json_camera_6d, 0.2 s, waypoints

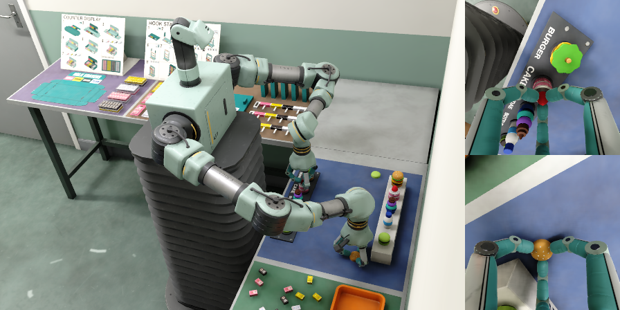R 387 318 1551, 12 78 62, -22 -59 78, 28, tips 0 -24 133, 19 11 133, -18 11 133. L 257 101 1787, 12 78 62, 79 -45 42, 14, tips 0 14 130, 12 -8 131, -14 -8 131. Base. Camera 1262, -11 -77 -62
{"right": {"position": [0.387, 0.318, 1.551], "rotation": [-0.969, 0.225, -0.100, -0.217, -0.590, 0.778], "gripper": 0.028, "thumb": [0.000, -0.024, 0.133], "index": [0.019, 0.011, 0.133], "middle": [-0.018, 0.011, 0.133]}, "left": {"position": [0.257, 0.101, 1.787], "rotation": [-0.604, -0.436, 0.667, 0.787, -0.454, 0.417], "gripper": 0.014, "thumb": [0.000, 0.014, 0.130], "index": [0.012, -0.008, 0.131], "middle": [-0.014, -0.008, 0.131]}, "base": [0.000, 0.000, 0.000]}

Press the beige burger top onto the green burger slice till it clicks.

{"right": {"position": [0.387, 0.318, 1.551], "rotation": [-0.969, 0.228, -0.097, -0.218, -0.593, 0.775], "gripper": 0.014, "thumb": [0.000, 0.000, 0.115], "index": [-0.010, -0.006, 0.104], "middle": [0.011, -0.007, 0.104]}, "left": {"position": [0.258, 0.109, 1.794], "rotation": [-0.604, -0.447, 0.660, 0.789, -0.450, 0.417], "gripper": 0.011, "thumb": [0.000, -0.008, 0.114], "index": [-0.015, 0.009, 0.102], "middle": [0.015, 0.009, 0.103]}, "base": [0.000, 0.000, 0.000]}
